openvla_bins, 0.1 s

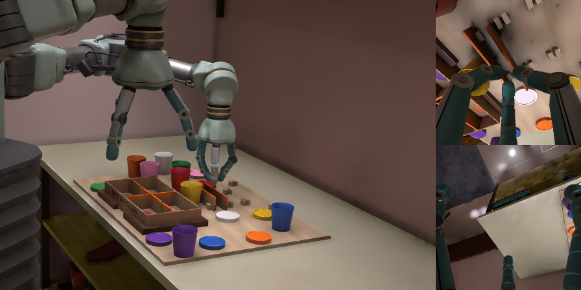R -123 -7 1155, -6 97 25, 42 -20 88, 142, tips 0 -82 147, 71 41 147, -71 41 147. L -8 78 1783, -6 97 25, 89 -6 46, 14, tips 0 15 146, 13 -8 146, -13 -8 146. Base. Camera 598, 6 -97 -25

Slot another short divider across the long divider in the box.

128 128 128 128 128 128 255 128 128 128 128 128 128 128 128 128 128 134 129 128 128 128 25 128 128 128 128 128 128 128 128 128 128 128 128
